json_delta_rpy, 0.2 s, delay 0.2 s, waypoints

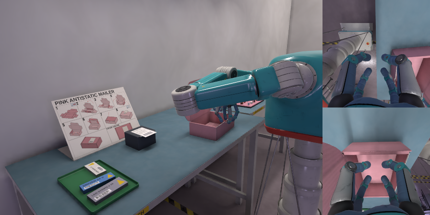R 477 -88 910, -2 17 -98, -77 63 12, 37, tips 0 -26 123, 25 0 124, 0 25 123, -25 0 124. L 303 140 941, 0 -6 -100, 71 71 -5, 35, tips 0 25 123, 25 0 123, 0 -24 123, -24 0 123. Base. Camera -168 1027 1282, 69 -67 -27, -71 -71 -5

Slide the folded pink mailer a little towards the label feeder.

{"right": {"position": {"x": -0.5, "y": -28.7, "z": 1.1}, "rotation": {"roll": -2.1, "pitch": 0.0, "yaw": 0.6}, "grip": 0.28, "thumb": {"thumb_x": 0.0, "thumb_y": 1.6, "thumb_z": 0.0}, "index": {"index_x": -0.6, "index_y": 0.0, "index_z": 0.0}, "middle": {"middle_x": 0.0, "middle_y": -1.0, "middle_z": 0.0}, "ring": {"ring_x": 1.0, "ring_y": 0.0, "ring_z": 0.0}}, "left": {"position": {"x": -8.5, "y": 2.8, "z": 5.0}, "rotation": {"roll": -0.1, "pitch": 0.2, "yaw": -0.1}, "grip": 0.29, "thumb": {"thumb_x": 0.0, "thumb_y": 0.3, "thumb_z": 0.1}, "index": {"index_x": 0.4, "index_y": 0.0, "index_z": 0.3}, "middle": {"middle_x": 0.0, "middle_y": -0.4, "middle_z": 0.1}, "ring": {"ring_x": -0.4, "ring_y": 0.0, "ring_z": 0.1}}, "base": {"forward": 0.3, "left": 0.0, "turn_left": 0.0}}
